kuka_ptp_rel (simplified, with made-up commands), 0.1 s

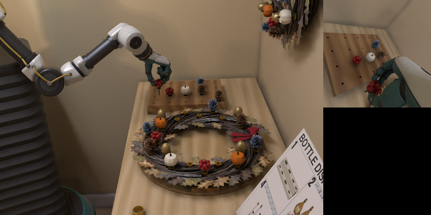R joints 27 17 93 25 -83 -11, 563 -306 118, 0 0 -100, 97 23 0, 26, tips 16 28 124, 24 68 125, 5 69 125, -10 41 58, -22 41 52. Torso joints 416. Base. Camera 91 -1549 721, 32 82 -47, 92 -39 -6

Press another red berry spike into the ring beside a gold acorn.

PTP_REL {A1 1.25, A2 2.66, A3 -3.12, A4 3.37, A5 0.95, A6 -2.61}
GRIP(11.0)
SET_ring({ring_x -0.9, ring_y 0.8, ring_z -1.9})
